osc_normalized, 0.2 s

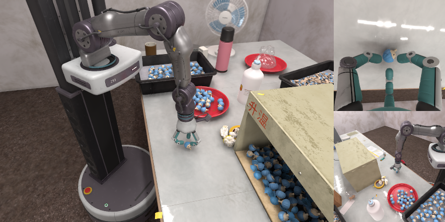R 438 44 31, 11 1 -99, 34 -94 3, 30, tips 0 -22 111, 19 11 111, -19 11 111. Camera 685 -454 646, -44 63 -64, 83 56 -1

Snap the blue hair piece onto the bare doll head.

[0.004, 0.001, 0.004, -0.009, 0.017, 0.007, 0.49, 0.000, 0.000, 0.000, 0.000, 0.000, 0.000, 0.000, 0.000, 0.000]
